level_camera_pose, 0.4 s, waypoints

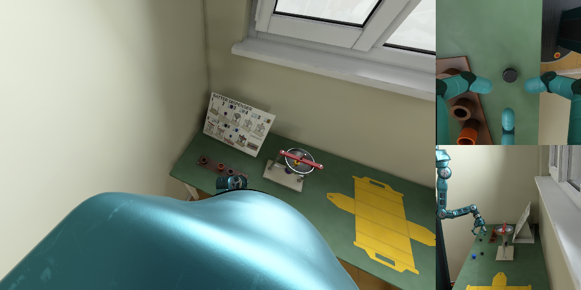R 93 812 208, 0 100 0, -88 0 -47, 47, tips 0 -31 136, 27 16 137, -27 16 136. Base. Camera 875, 0 85 53, 100 0 0
R523703302500600500412500453047t500500500i500500500m500500500 B500500500

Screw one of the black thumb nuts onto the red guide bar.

R523712301500600500412500453041t500503499i495497498m504498499
